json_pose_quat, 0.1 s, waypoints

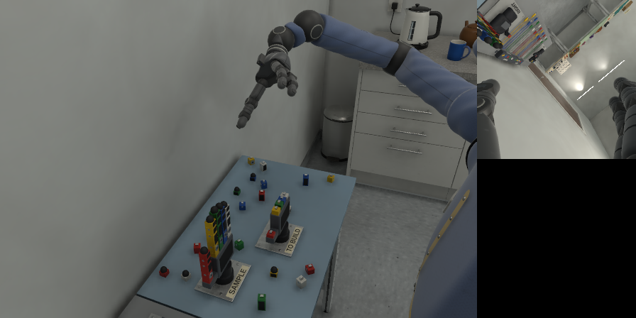R 612 -30 500, -27 91 -31, -72 2 70, 152, tips 0 -92 177, 15 90 178, -15 90 178. Base. Camera 176 768 941, 45 -70 -55, -85 -52 -4
{"arm": {"position": [0.612, -0.030, 0.500], "rotation": [0.134, -0.401, 0.702, 0.573], "gripper": 0.152, "thumb": [0.000, -0.092, 0.177], "index": [0.015, 0.090, 0.178], "middle": [-0.015, 0.090, 0.178]}, "base": [0.000, 0.000, 0.000]}

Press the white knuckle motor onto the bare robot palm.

{"arm": {"position": [0.598, 0.005, 0.502], "rotation": [0.140, -0.395, 0.704, 0.574]}}
